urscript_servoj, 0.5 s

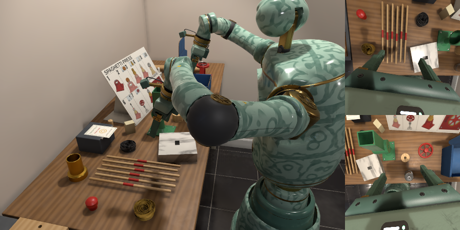R joints 118 49 -77 127 134 -118 108, 453 -177 264, 34 6 -94, 18 -98 0, 92. L joints 133 53 -107 126 119 -92 92, 477 202 211, 34 -5 -94, -15 -99 0, 92. Torso joints 238. Base. Camera 245 869 659, 23 -83 -50, -97 -25 -3
servoj([2.0679, 0.8542, -1.3505, 2.2097, 2.3387, -2.0593, 1.8773]) # right
rq_move(42) # right
servoj([2.3262, 0.9308, -1.8602, 2.2073, 2.0826, -1.6124, 1.5973]) # left
rq_move(42) # left
set_torso([0.238])
set_base([0.000, 0.000, 0.0000])

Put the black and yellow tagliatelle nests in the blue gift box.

servoj([2.0693, 0.8512, -1.3515, 2.2095, 2.3387, -2.0597, 1.8800]) # right
servoj([2.3255, 0.9350, -1.8598, 2.2089, 2.0809, -1.6113, 1.5951]) # left
set_base([-0.028, 0.083, 0.0043])
